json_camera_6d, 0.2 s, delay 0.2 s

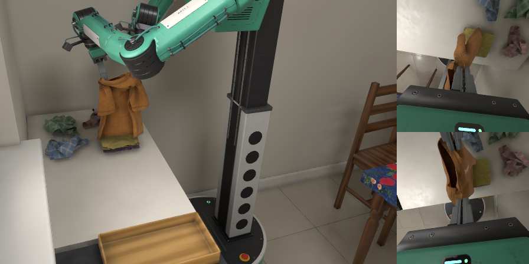R -233 -229 1427, -26 88 40, -38 -48 79, 2. L -344 -204 1394, 14 83 54, -38 -46 80, 3. Base. Camera 1633, 7 -87 -49
{"right": {"position": [-0.233, -0.229, 1.427], "rotation": [-0.887, -0.050, -0.459, -0.383, -0.477, 0.791], "gripper": 0.002}, "left": {"position": [-0.344, -0.204, 1.394], "rotation": [-0.915, 0.320, -0.247, -0.378, -0.458, 0.805], "gripper": 0.003}, "base": [0.000, 0.000, 0.000]}

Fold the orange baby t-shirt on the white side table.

{"right": {"position": [-0.230, -0.224, 1.415], "rotation": [-0.887, -0.050, -0.458, -0.382, -0.477, 0.792], "gripper": 0.002}, "left": {"position": [-0.342, -0.198, 1.382], "rotation": [-0.915, 0.319, -0.247, -0.377, -0.458, 0.805], "gripper": 0.002}, "base": [0.000, 0.000, 0.000]}
